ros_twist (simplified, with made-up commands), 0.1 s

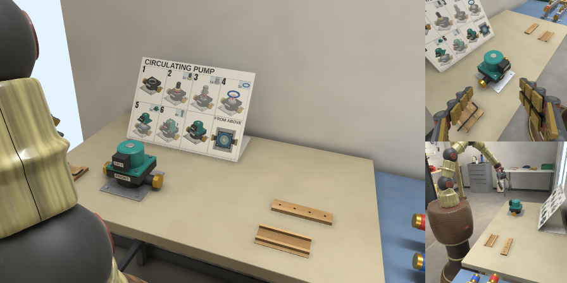R 318 487 210, 63 -41 -66, -54 -84 0, 90. Base. Camera -78 -266 618, 72 49 -49, 58 -81 4

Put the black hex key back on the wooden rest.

twist: {linear: {x: 0.008, y: -0.006, z: 0.007}, angular: {x: -0.05, y: -0.04, z: 0.05}}
gripper: {position: 0.090}
cmd_vel: {linear: {x: 0.000, y: 0.000}, angular: {z: 0.00}}
